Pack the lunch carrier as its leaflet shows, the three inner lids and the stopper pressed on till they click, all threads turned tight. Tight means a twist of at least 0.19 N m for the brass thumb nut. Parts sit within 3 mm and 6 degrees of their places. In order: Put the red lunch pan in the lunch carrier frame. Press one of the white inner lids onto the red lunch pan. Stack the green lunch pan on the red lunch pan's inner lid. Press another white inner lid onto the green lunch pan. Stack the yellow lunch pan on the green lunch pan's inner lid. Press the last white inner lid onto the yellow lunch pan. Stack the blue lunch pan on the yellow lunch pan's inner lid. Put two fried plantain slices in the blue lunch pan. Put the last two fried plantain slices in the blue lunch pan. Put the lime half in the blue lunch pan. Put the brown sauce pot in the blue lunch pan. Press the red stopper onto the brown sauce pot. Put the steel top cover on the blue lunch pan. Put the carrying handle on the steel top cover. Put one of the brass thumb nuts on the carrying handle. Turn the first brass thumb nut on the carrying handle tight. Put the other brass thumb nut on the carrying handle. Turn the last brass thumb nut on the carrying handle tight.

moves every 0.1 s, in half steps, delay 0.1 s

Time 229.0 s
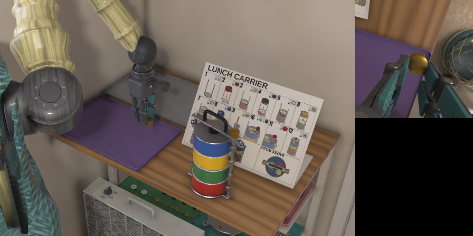C536 R480729574499600500450500414024e406576582

R569442459499428498500
R569444459499428498500
R569446459499426498500e567446460
R567448460499426498500e570444453
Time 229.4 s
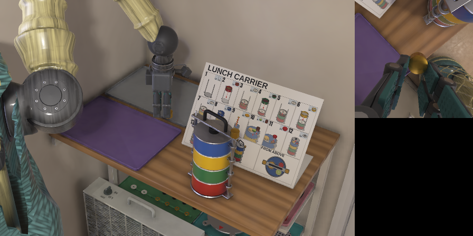C536 R495717565499600500502500400024e419566576

R566454463499430498500e567450453
R561462466499436498500e561458454
R545478473499452498500e551470465
R529492483499468498500
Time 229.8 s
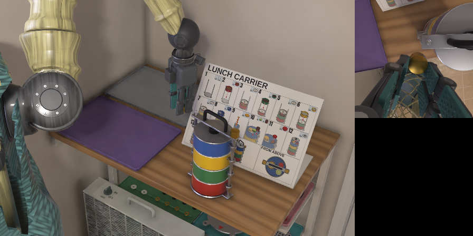C536 R508708557499600500550501413024e435554565

R515498493501484497500
hold
R498498501499500498500
hold
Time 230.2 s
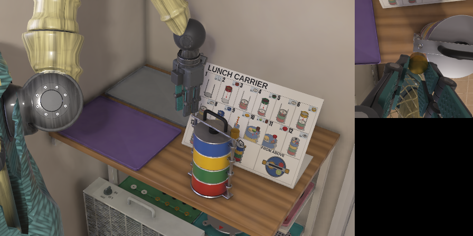C536 R511708555500600500559500419024e440552562

hold
R511502510
R522504517
R518506515
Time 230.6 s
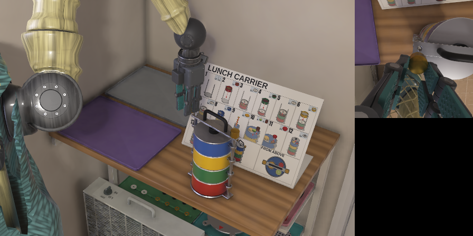C536 R513708557500600500559500419024e440553563

R508510509
R502510503
R500510500
hold
